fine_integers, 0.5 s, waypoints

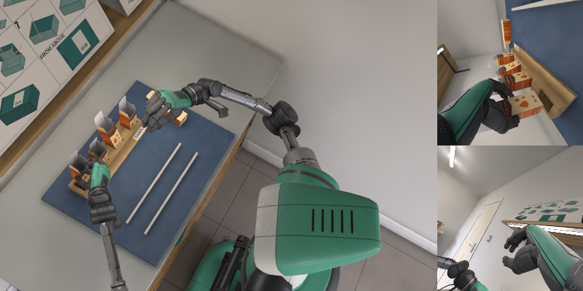R 533 -113 1250, 32 84 -45, 32 35 88, 14, tips 15 32 124, 24 61 125, 6 61 125, -10 40 66, -22 39 60. L 699 3 990, 85 -8 -52, 9 100 -2, 37, tips 15 -22 124, 24 -73 125, 6 -73 125, -11 -43 56, -22 -41 51. Base. Camera 274 420 2336, 6 -47 -88, -90 -41 16
53332,-11343,125030,6989,24938,15956,1359,1461,3234,12431,2410,6077,12508,646,6108,12534,-991,3988,6589,-2155,3869,5992,69852,271,98995,828,21202,-683,3684,1489,-2151,12416,2379,-7324,12530,635,-7347,12485,-1057,-4270,5590,-2192,-4145,5085,0,0,0

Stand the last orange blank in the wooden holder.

53318,-11261,124989,6989,24940,15952,1416,1513,3272,12475,2415,6093,12513,649,6142,12556,-998,3991,6589,-2131,3862,5994,69431,864,97259,727,21147,-650,2193,1703,-3744,12116,2389,-6520,12337,580,-6546,12280,-1032,-4269,5596,-2147,-4143,5082,1,-6,4
